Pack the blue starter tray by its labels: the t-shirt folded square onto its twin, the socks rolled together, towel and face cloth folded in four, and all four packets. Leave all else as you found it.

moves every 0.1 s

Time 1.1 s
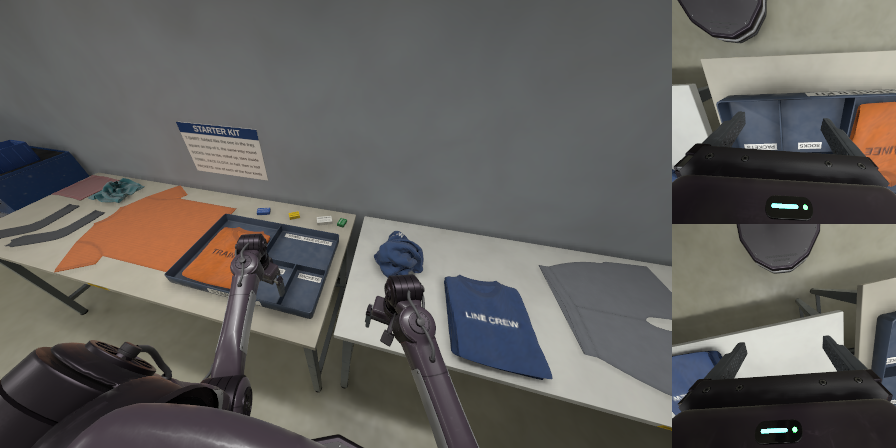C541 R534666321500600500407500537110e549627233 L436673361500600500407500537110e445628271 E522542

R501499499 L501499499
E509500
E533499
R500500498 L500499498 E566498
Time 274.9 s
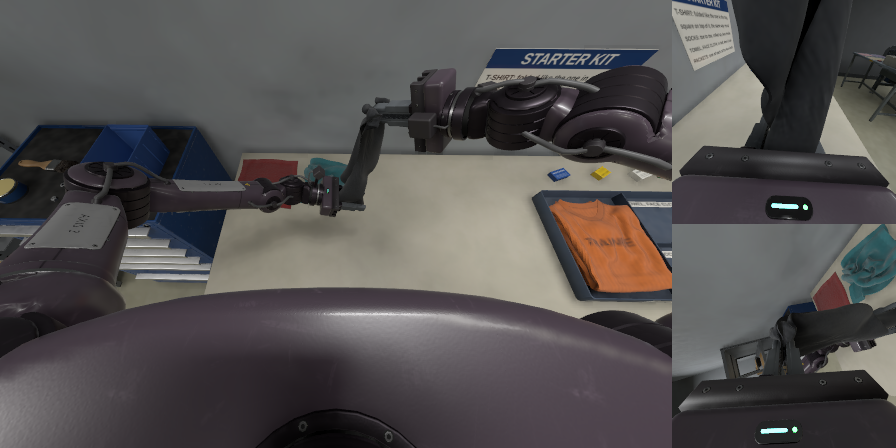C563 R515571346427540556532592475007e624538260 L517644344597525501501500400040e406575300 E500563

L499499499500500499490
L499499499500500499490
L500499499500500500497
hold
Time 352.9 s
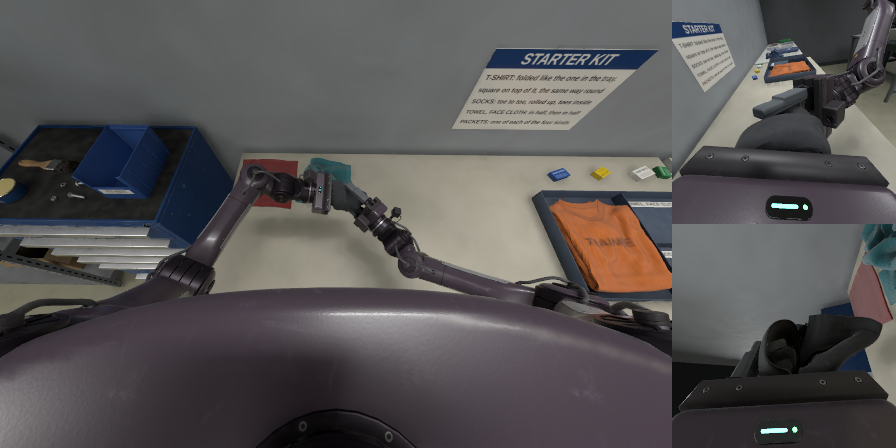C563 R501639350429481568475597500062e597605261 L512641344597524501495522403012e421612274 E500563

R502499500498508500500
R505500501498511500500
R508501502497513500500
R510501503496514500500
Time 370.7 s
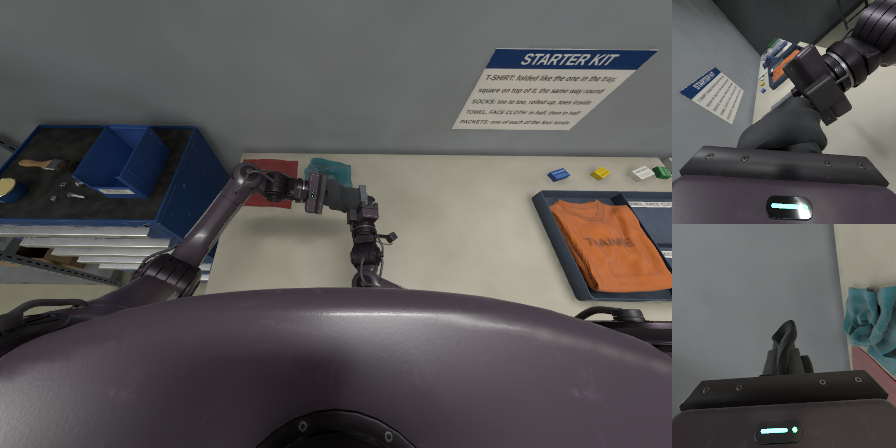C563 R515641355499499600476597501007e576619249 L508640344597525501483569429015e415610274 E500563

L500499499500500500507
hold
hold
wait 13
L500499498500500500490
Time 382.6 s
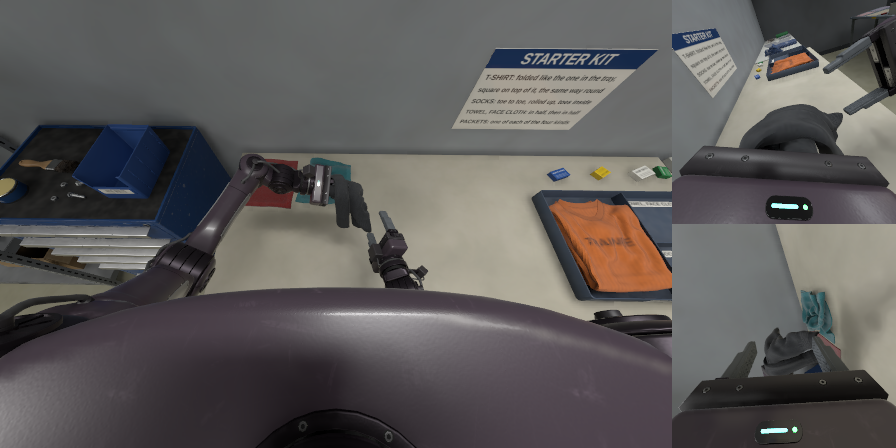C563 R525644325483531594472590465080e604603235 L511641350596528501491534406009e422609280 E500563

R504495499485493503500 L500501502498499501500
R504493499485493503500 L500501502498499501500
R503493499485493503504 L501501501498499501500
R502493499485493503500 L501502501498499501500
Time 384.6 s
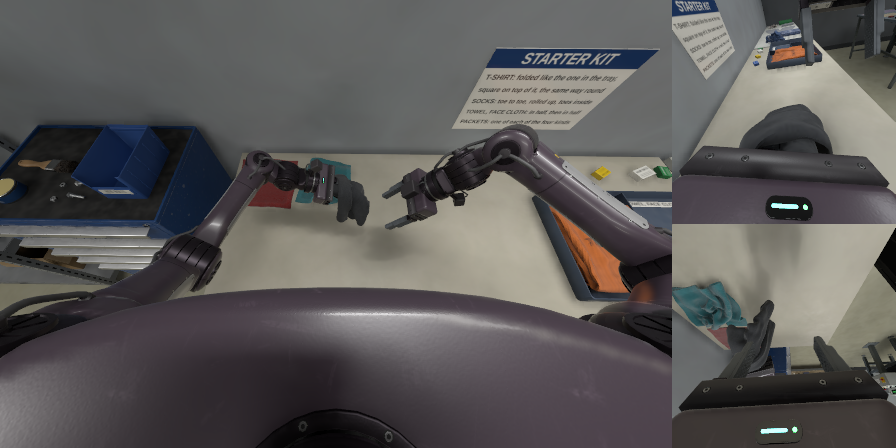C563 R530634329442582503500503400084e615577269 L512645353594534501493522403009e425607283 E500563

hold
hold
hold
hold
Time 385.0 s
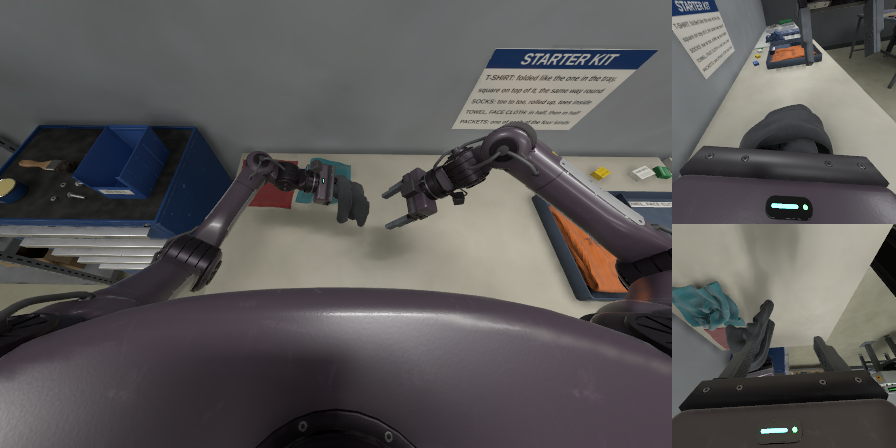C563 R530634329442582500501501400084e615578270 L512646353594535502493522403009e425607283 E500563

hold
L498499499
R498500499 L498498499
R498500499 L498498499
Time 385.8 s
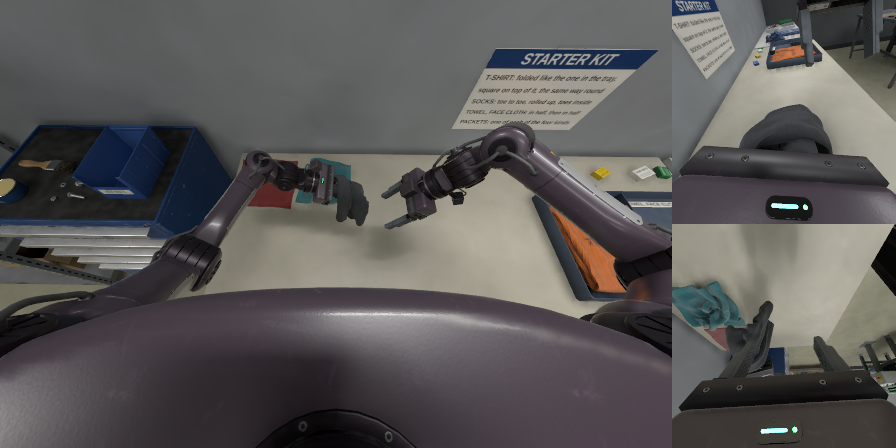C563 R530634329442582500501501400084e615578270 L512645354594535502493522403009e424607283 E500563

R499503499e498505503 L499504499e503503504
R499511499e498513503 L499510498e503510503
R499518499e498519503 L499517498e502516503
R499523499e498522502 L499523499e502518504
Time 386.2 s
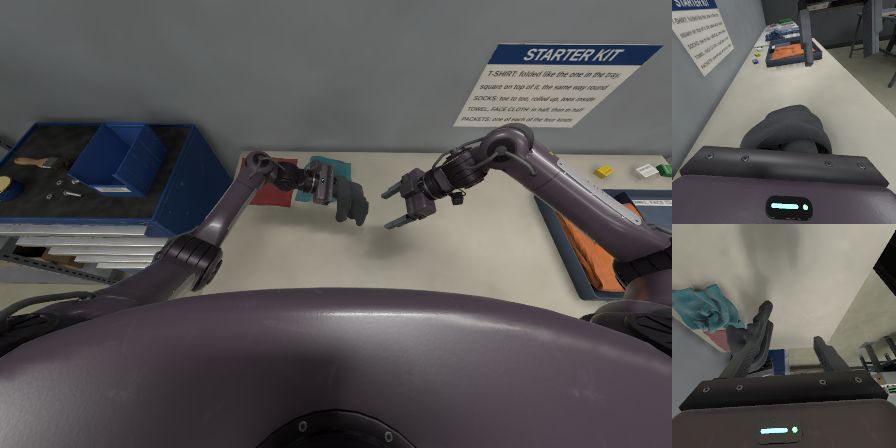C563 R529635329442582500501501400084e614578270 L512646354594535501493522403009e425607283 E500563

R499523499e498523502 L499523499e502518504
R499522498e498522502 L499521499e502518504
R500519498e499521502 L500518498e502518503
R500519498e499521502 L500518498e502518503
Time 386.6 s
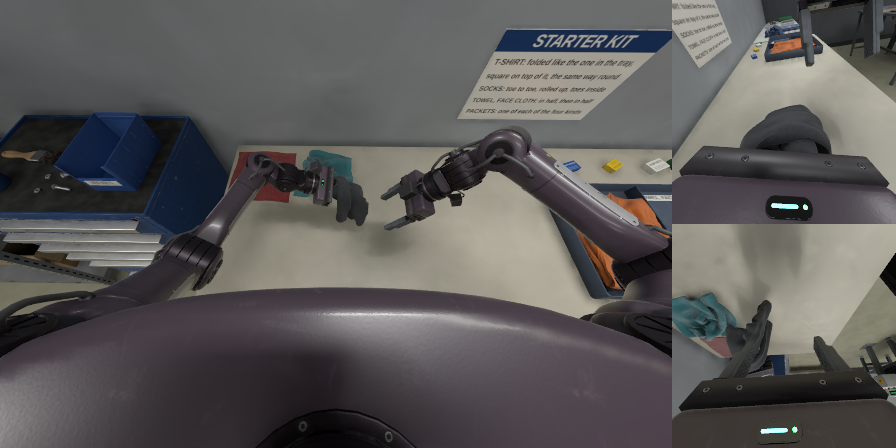C563 R530636329442582500501501400084e614578270 L512647354594535501493522403009e425607283 E500563

R499518499e498520503 L499518498e502518503
R499518499e498520503 L499518499e501517503
R499517499e498520503 L499517499e501517503
R499513499e499519503 L499512499e500518503
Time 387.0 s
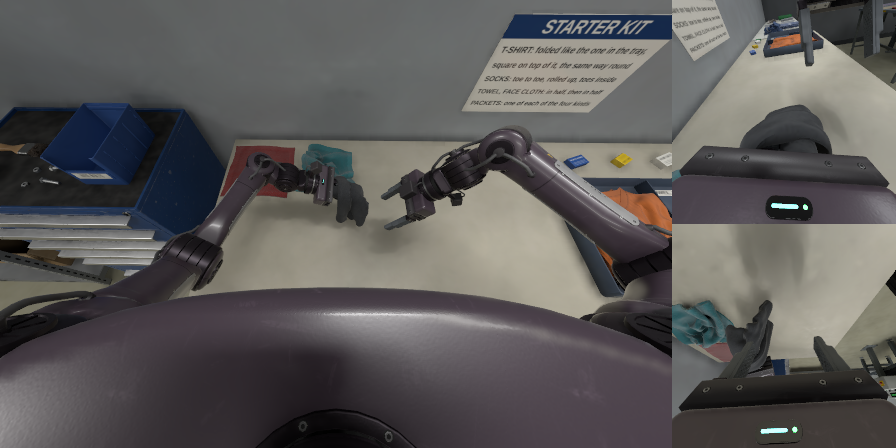C563 R530636329442582500501501400084e614578270 L512647354594535502493522403009e425607284 E500563

Re499512503 L499505498e500511502
Le501502503
R499499498
hold
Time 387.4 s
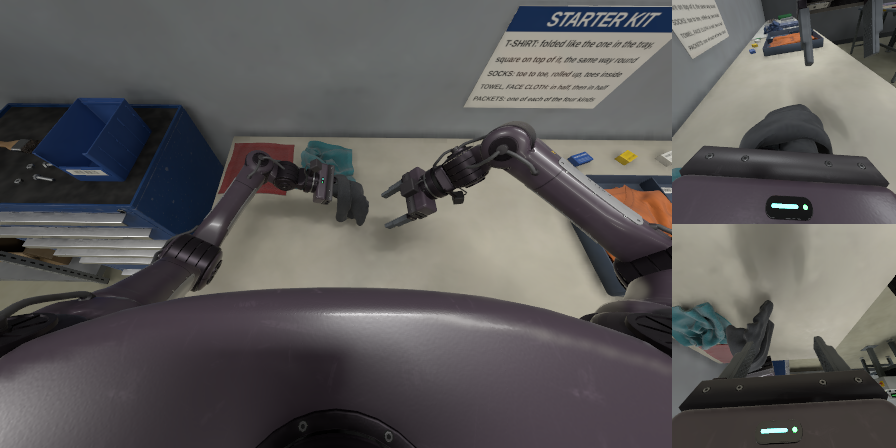C563 R530634329442582500501501400084e615578270 L512645354594535501493522403009e425607283 E500563

hold
hold
hold
hold
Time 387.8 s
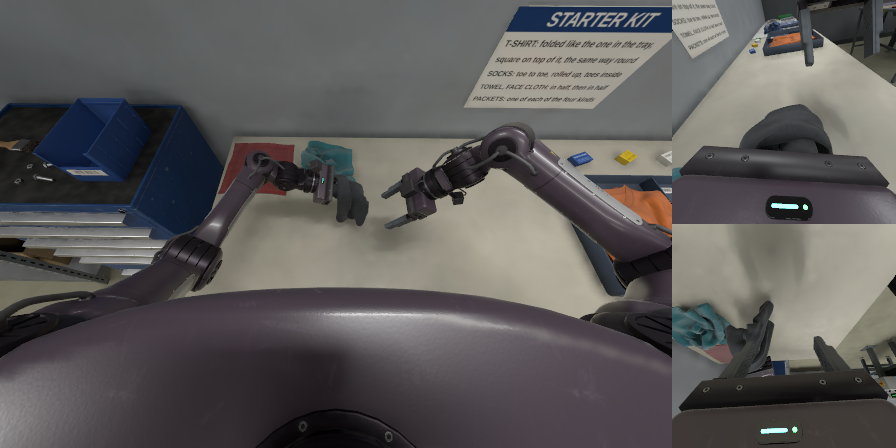C563 R530634329442582500501501400084e614578270 L512646354594535502493522403009e425607283 E500563

hold
hold
hold
hold
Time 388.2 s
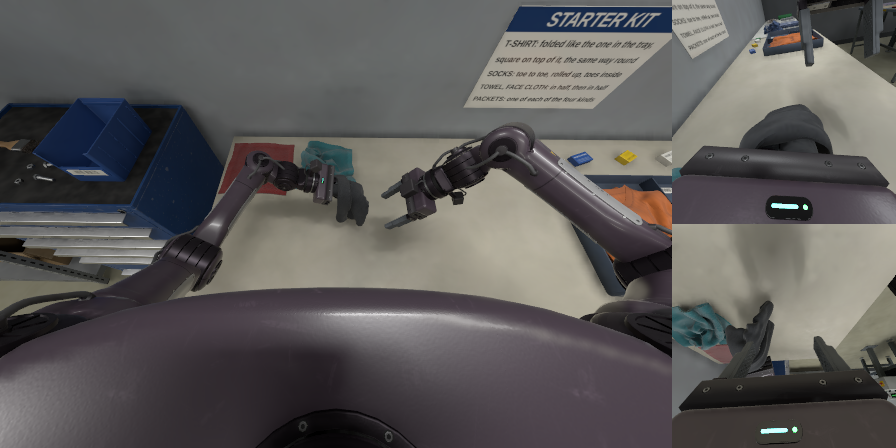C563 R529634329442582500501501400084e615578270 L512646354594535502493522403009e425607283 E500563

hold
hold
hold
hold
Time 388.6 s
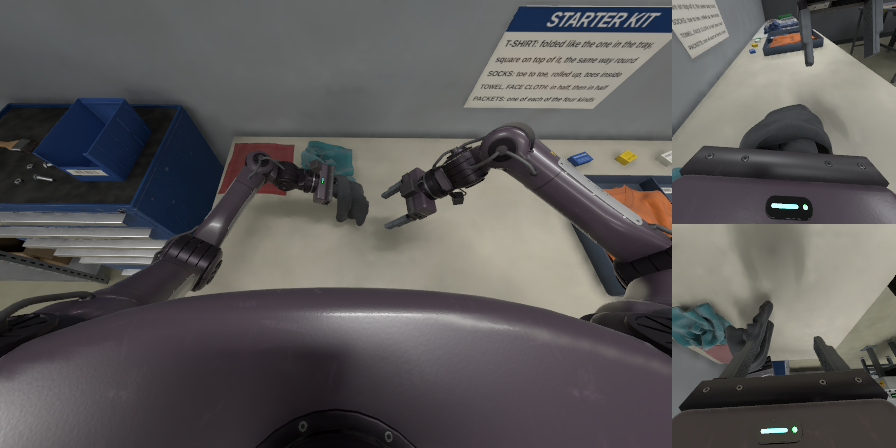C563 R530634329442582500501501400084e615578270 L512646354594535502493522403009e425607283 E500563

hold
L499505499499500500500
L499511498498500500500
L499516498498499499500
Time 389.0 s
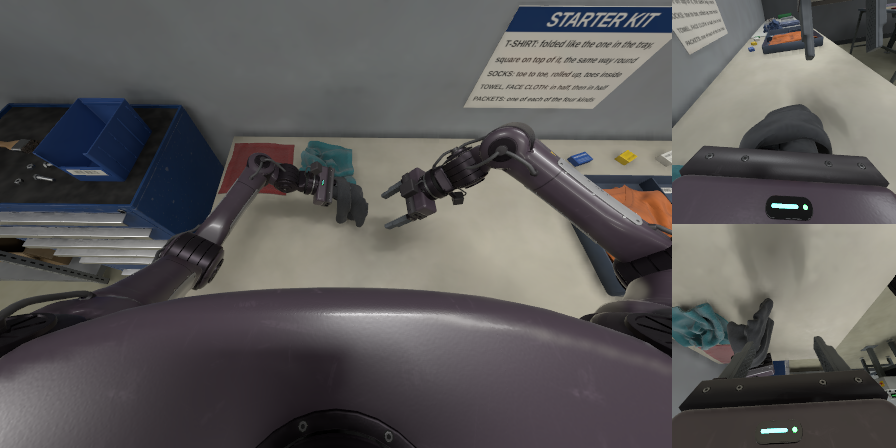C563 R530634329442582500501501400084e615578270 L512649354594535501494520402009e426607284 E500563

L500519497497499499500
L500519492497499500500
L500517487497499500500
L501517482497499500500
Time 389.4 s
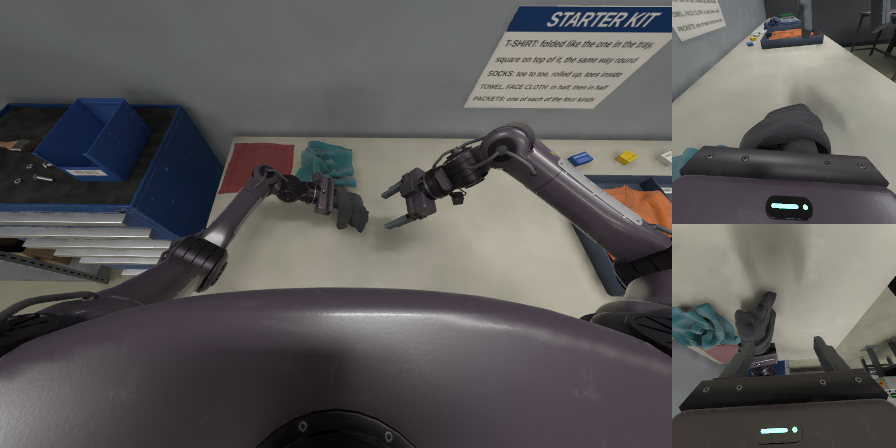C563 R529634329442582500501501400084e614578270 L512658350594534501495516401009e427608283 E500563

L502515480497499500500
L502514480497498500500
L502514480496498500500
L503514480496499500500
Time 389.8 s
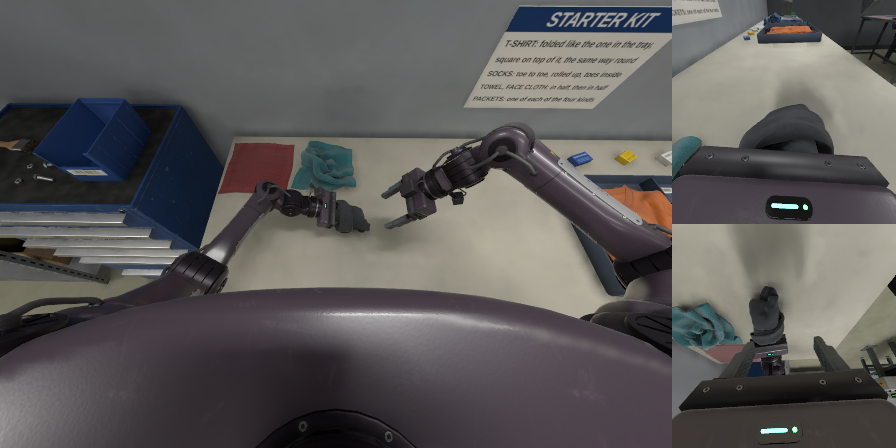C563 R530634329442582500501501400084e615578270 L514664342594534501497510401009e427612276 E500563

L503513480496499500500
L503512480496498500500
L503511480496498500500
L502509483497499500500
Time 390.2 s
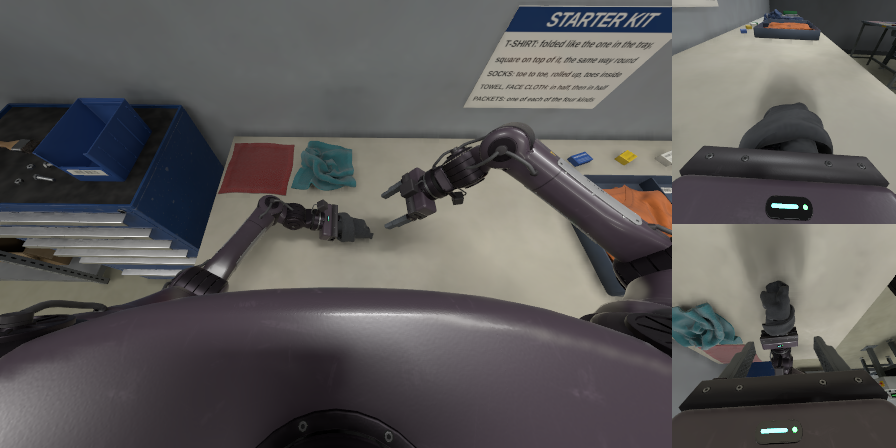C563 R529634329442582500501501400084e614578270 L515669334594534501500505400009e427616269 E500563

L501505488498499500500
L500502493
hold
hold
hold
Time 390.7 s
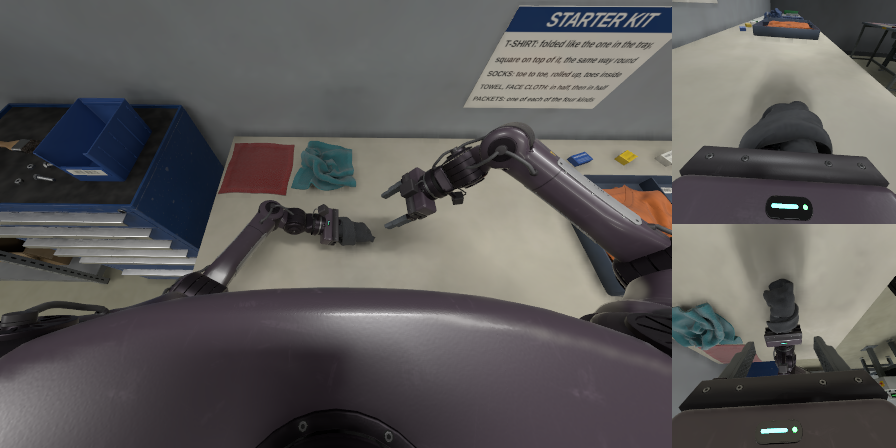C563 R529634329442582500501501400084e614578271 L516671331594534501500503400009e427617267 E500563

hold
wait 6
R494502500
R489506501500500500507
R483510502
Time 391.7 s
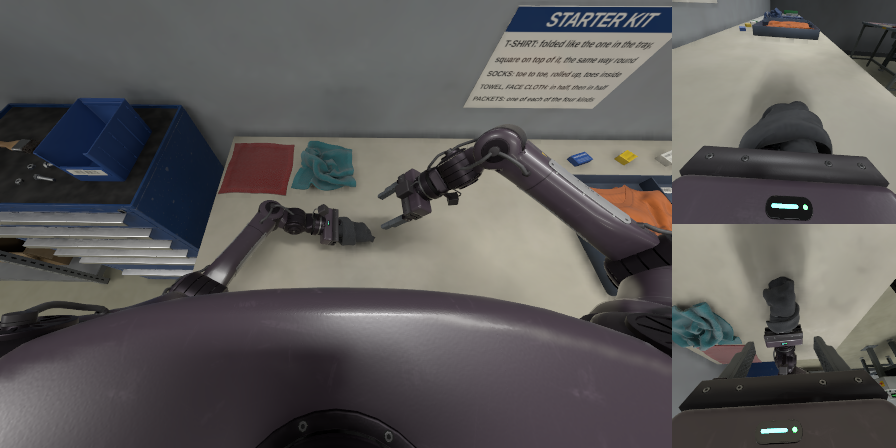C563 R527636330442582500501501400084e613579272 L516671331594534501500503400009e427617267 E500563

R479513503499500500511
R478515503
R479516503500500499508
R480517501
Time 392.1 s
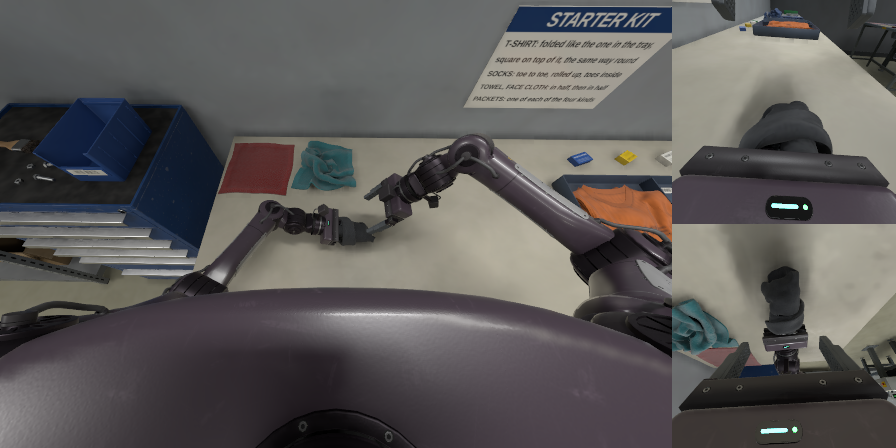C563 R519642331442582499501500400100e607585276 L516671331594534501500503400009e427617267 E500563

R481517500500500500504
R482518500
R482518500
R483519499
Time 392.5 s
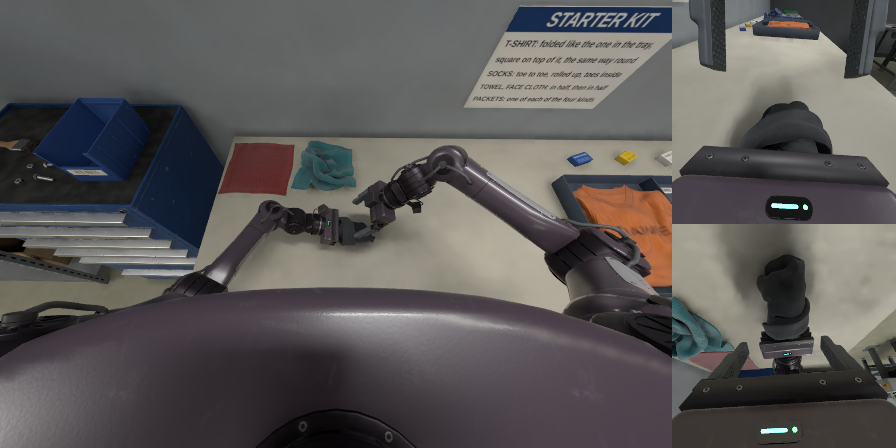C563 R510651332442582499502500400104e601590279 L516671331594534501500503400009e427617267 E500563

R484520499
R484520499
R485521499
R485521499
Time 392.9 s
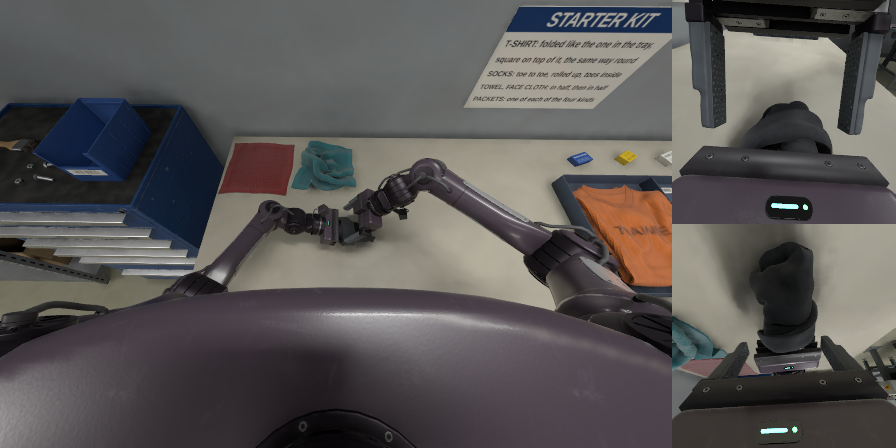C563 R504660332442582499501500400104e596594281 L516671331594534501500503400009e427617267 E500563

R485520498
R488516499
R492511499
R496505499
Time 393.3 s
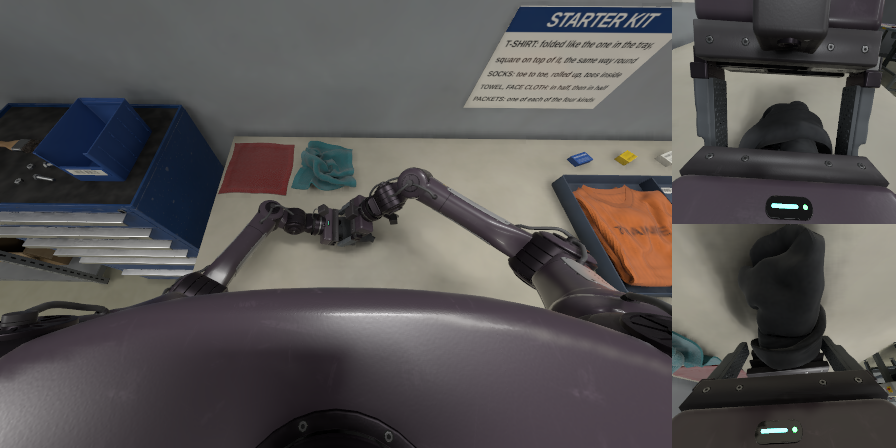C563 R499667332442582499502500400104e591598281 L516671331594534501500503400009e427617266 E500563

R499501499
hold
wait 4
R500498499
hold
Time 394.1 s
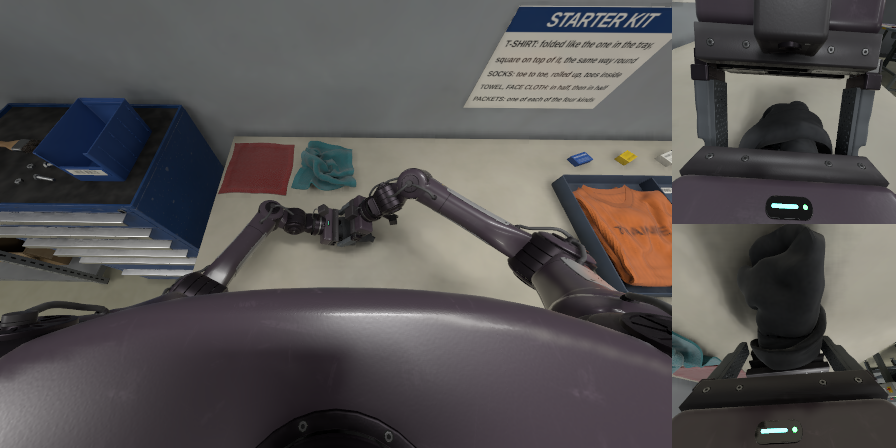C563 R498668332442582499501500400104e591598281 L516671331594534501500503400009e427617267 E500563

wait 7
R500500499500500500491
hold
hold
hold
hold
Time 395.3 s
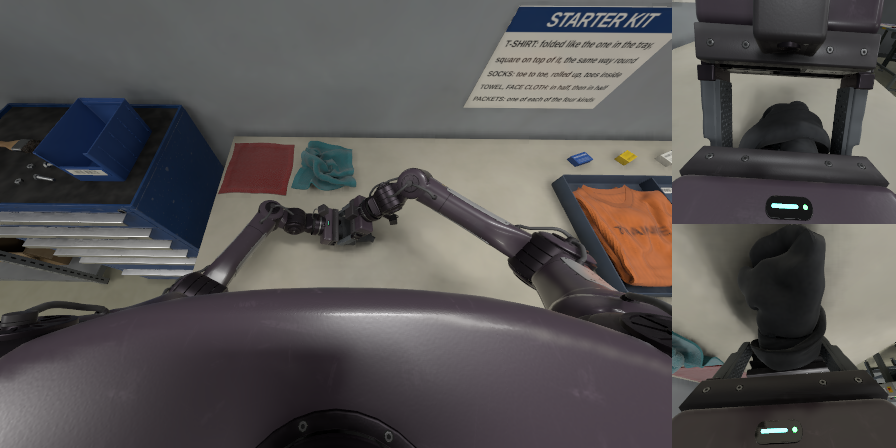C563 R499668332442582499501500400095e591598281 L516671331594534501500503400009e427617267 E500563

hold
R499499499500500499484
hold
R500499499500500500500
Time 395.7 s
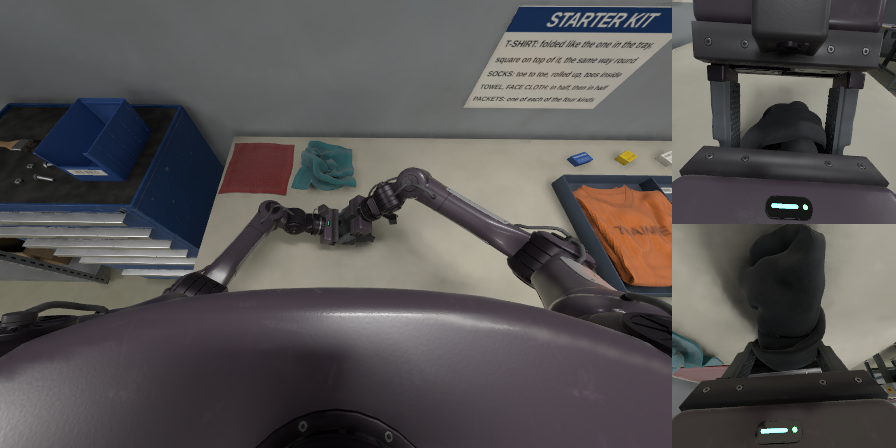C563 R498667332443582499501500400079e591598282 L516671331594534501500503400009e427617267 E500563

R500499499500500500497
hold
hold
R500500499500500500493 L500499499500500500503
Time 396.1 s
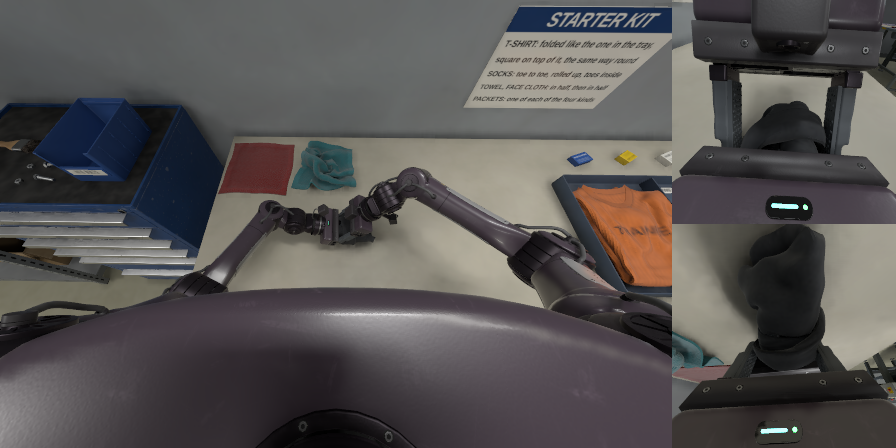C563 R498667332443582499501500400076e591598282 L516671331594534501500503400009e427617267 E500563

hold
hold
hold
hold
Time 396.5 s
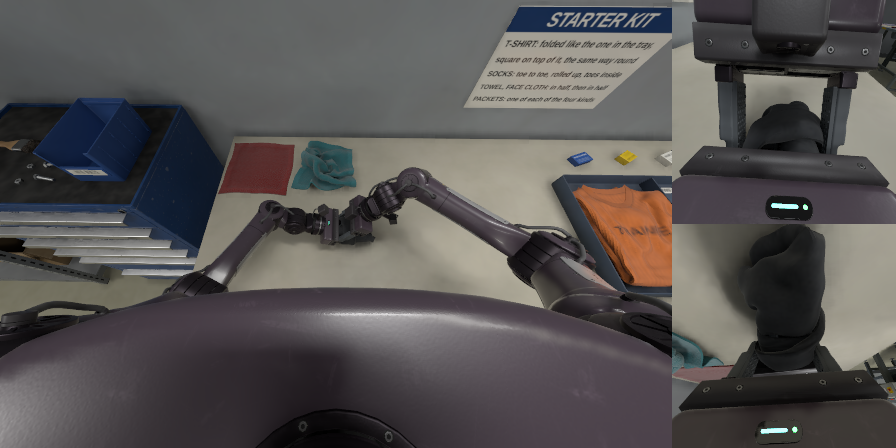C563 R498668332443582499501499400069e591598282 L516671331594534501500503400011e427617267 E500563

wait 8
R500499499500500500497
R500499499500500500508
hold
hold
R499499499501500500497
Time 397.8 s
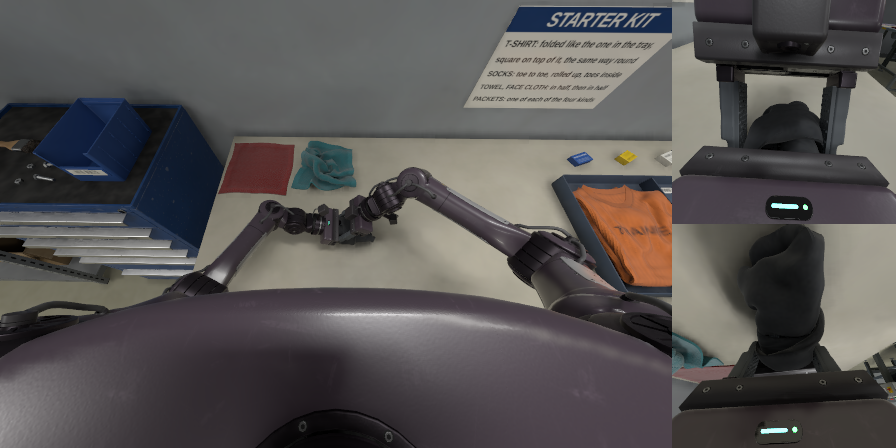C563 R499667332443582499501499400067e591598282 L516671331594534501500503400012e427617267 E500563

hold
R500500499500500500500
hold
R500499499500500500497
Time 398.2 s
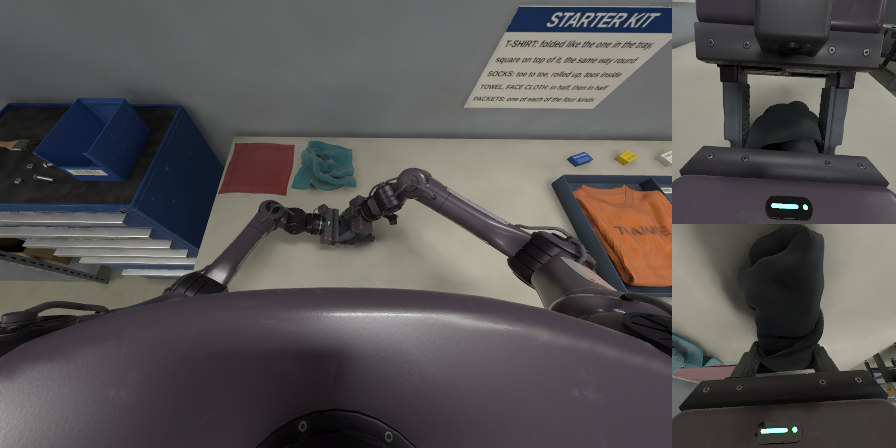C563 R498668332443582499501500400061e591598281 L516671331594534501500503400011e427617267 E500563

hold
R500499500500500500497
hold
hold
hold
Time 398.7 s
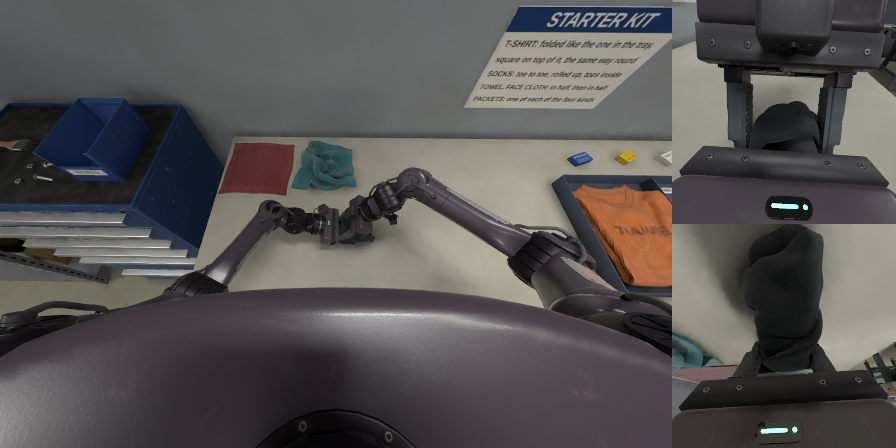C563 R499667331443582499501499400059e591598282 L516671332594534501500503400011e427617267 E500563

R500499500501500500497
R500499500501500500508
R500499500500500500497
hold
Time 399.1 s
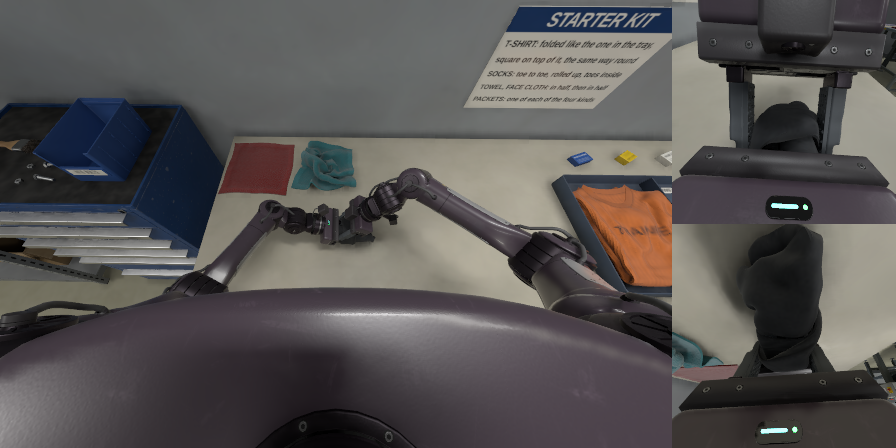C563 R499667331443582499501500400058e591598281 L516671332594534501500503400011e427617267 E500563

hold
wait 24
L499499498
L498499498
L497499498
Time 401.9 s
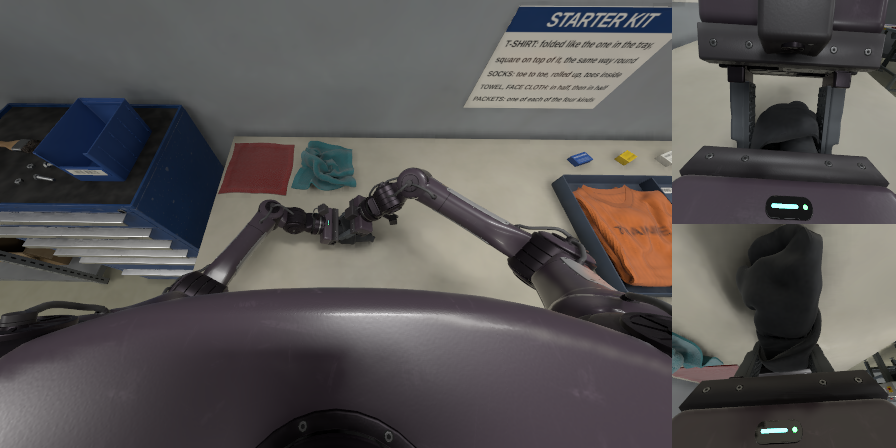C563 R498667331443582499501499400056e591598281 L516671332594534501500503400011e427617267 E500563

L496499498
L495498498
R501500500 L495498498
L495498498
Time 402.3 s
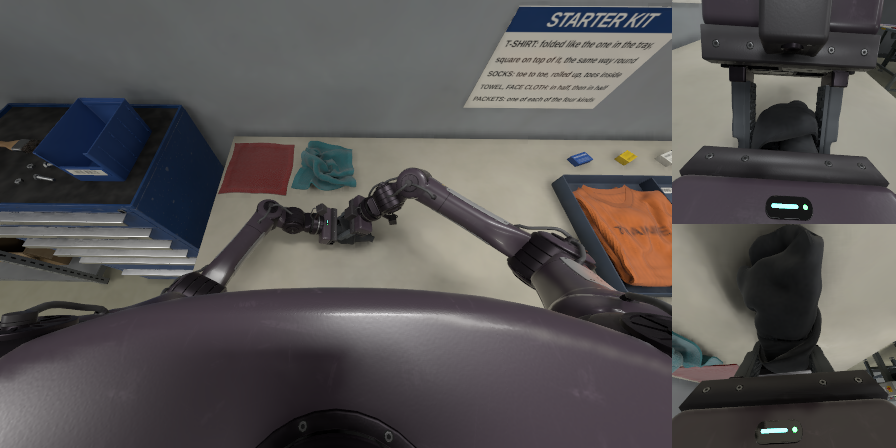C563 R498667331442582499501499400056e591598281 L515670332594534501500503400011e427617267 E500563

L495498498
L495498498
hold
L497499498
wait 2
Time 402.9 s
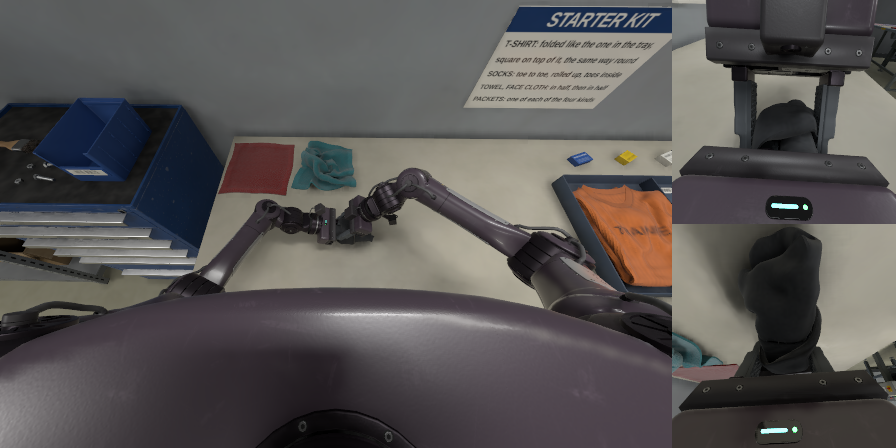C563 R498667331442582499501499400056e591598281 L514670331594534501500503400011e426617266 E500563

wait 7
L497499499
L496498499
L495498499
L495498498
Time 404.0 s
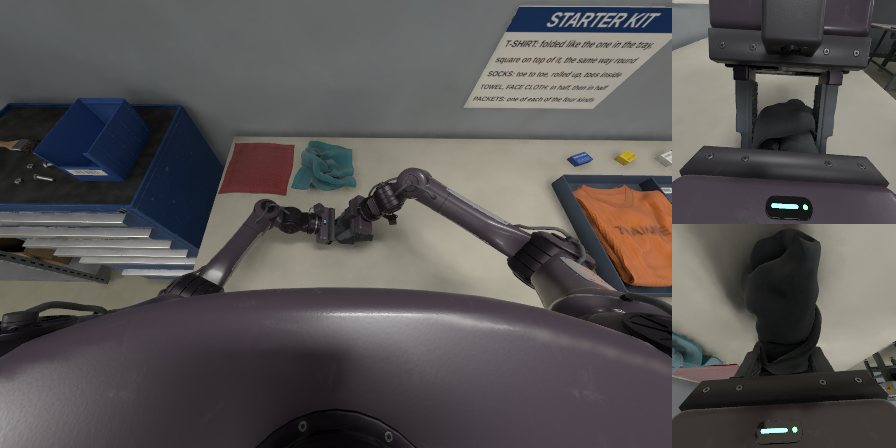C563 R498667331442582499501499400056e591598281 L513670331594534501500503400011e426617266 E500563

L494498498
L494498498
L495498499
L496498499
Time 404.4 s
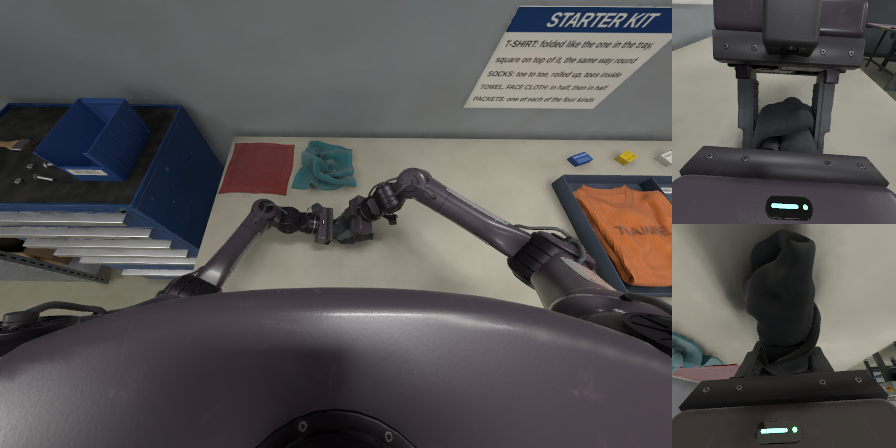C563 R498667331442582499501499400056e591598281 L512670331594534501500503400011e425617266 E500563

R502500500501500499497
R502500500501500499496
R502500500500500500508
R502500500500500500497
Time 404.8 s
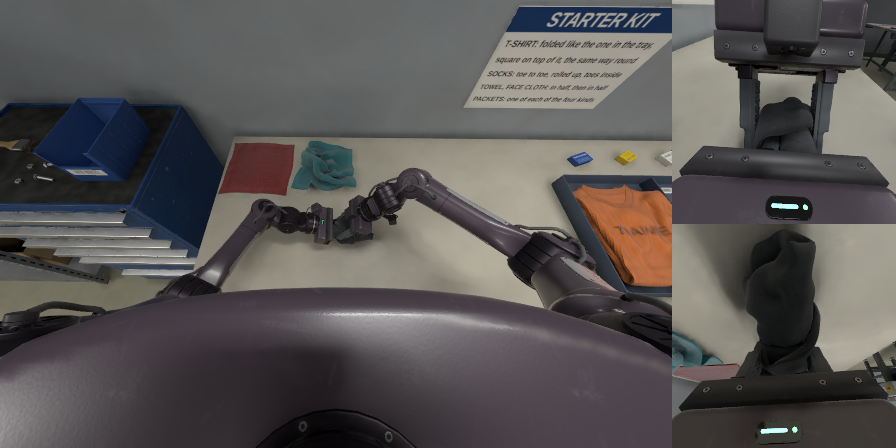C563 R498667331442582499501500400054e591598281 L511669331594534501501503400010e425617265 E500563

hold
hold
hold
hold
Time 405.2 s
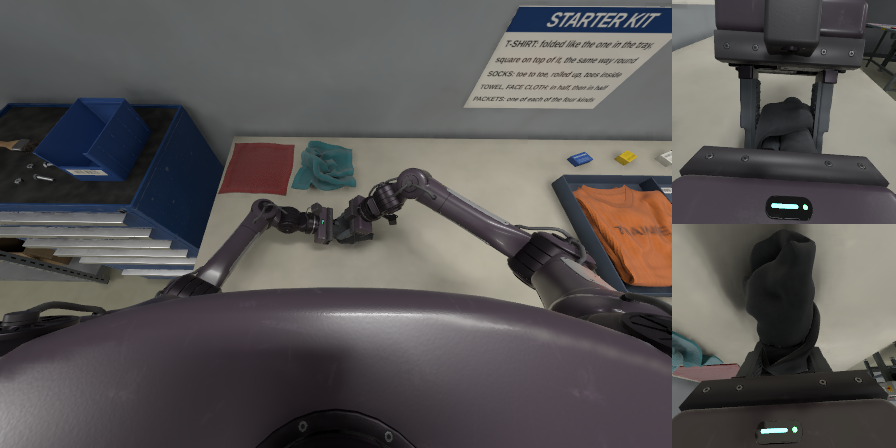C563 R498667331442581499501500400053e591598281 L511669331594534502501503400010e425617265 E500563

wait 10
R500499499500500500500
hold
hold
hold
R500499499
hold
hold
hold
R500499499500500500490
R500499499500500500490
R501499499500500500490
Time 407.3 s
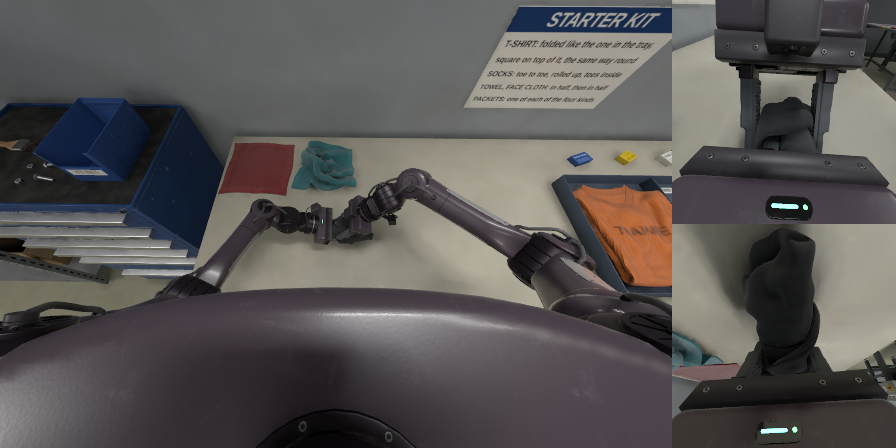C563 R498667331442581499501500400053e591598281 L511669331594534502501503400010e424617265 E500563

hold
R501499499500500500490
R501499499500500500490
R500499499500499500490
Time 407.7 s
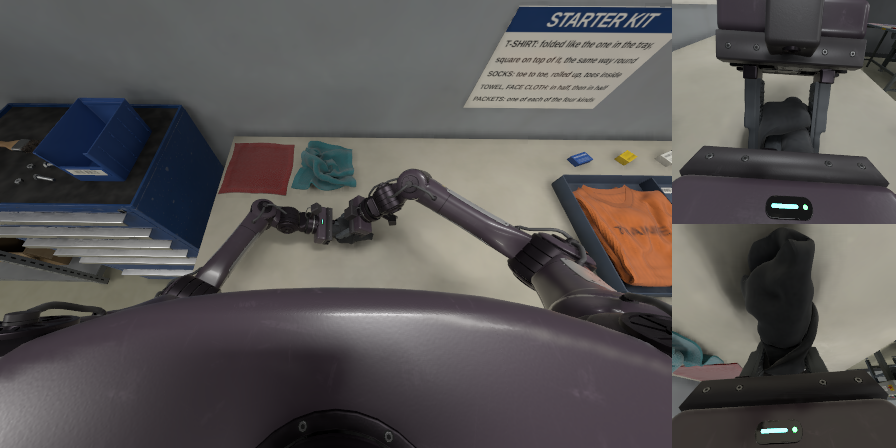C563 R498667331442581499501500400046e591598281 L511669331594534502501503400006e424617265 E500563

R500499499500499500490
R501499499500500500507
L499499498500501499500
hold
hold
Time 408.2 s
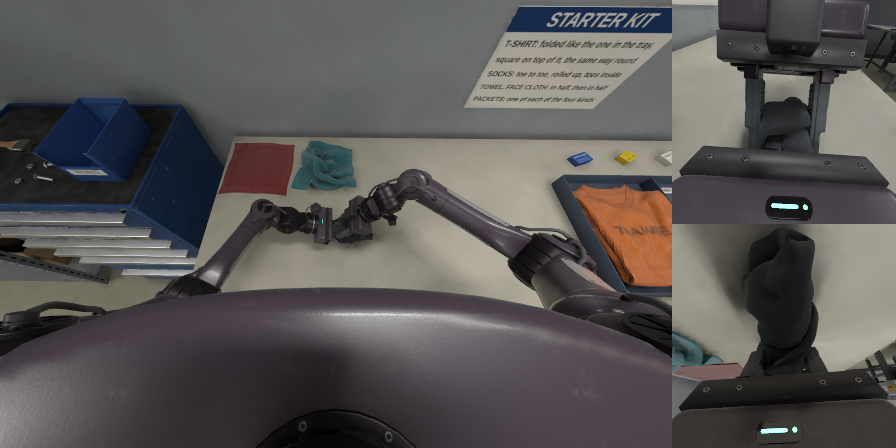C563 R498667331442581500500500400053e591598281 L511669331594534502501502400010e424617265 E500563

hold
hold
R500499499500499499520
hold
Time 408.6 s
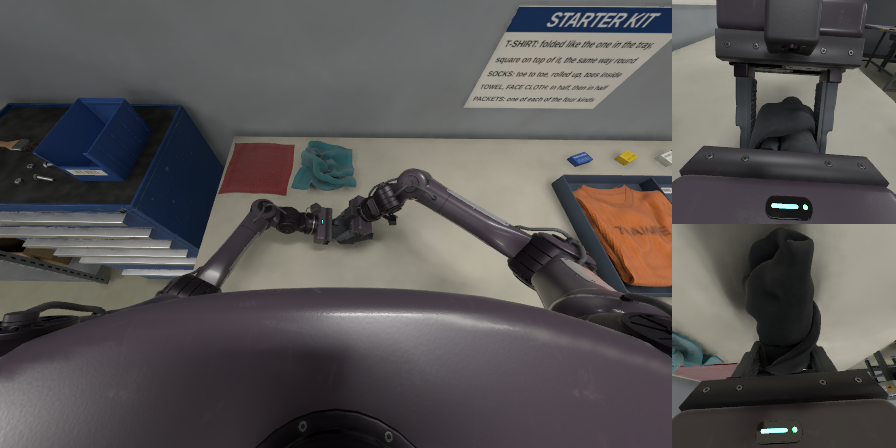C563 R498667331442581499501500400068e591598281 L511669331594534501500502400012e424617266 E500563

R500499499500500500500
hold
hold
hold
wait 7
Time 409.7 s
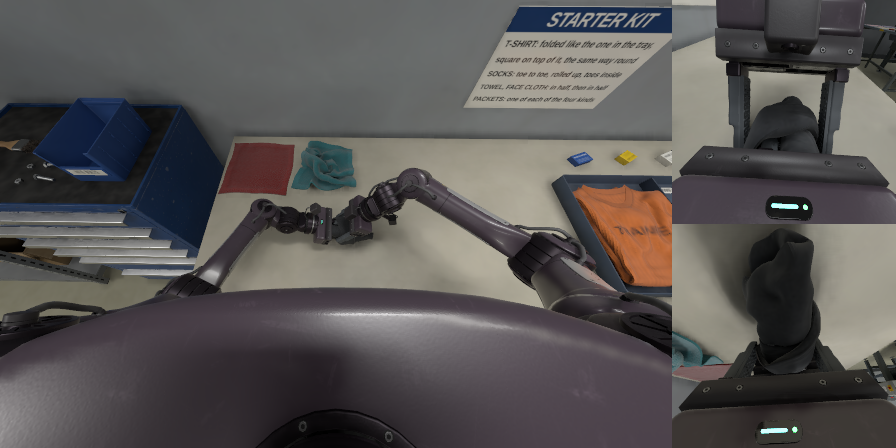C563 R498667331442581499501499400075e591598281 L511669331594534501500503400012e424617266 E500563

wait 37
R500500499500500500510
hold
hold
hold
hold
hold
hold
hold
hold
hold
L500499499
hold
hold
hold
hold
hold
hold
hold
hold
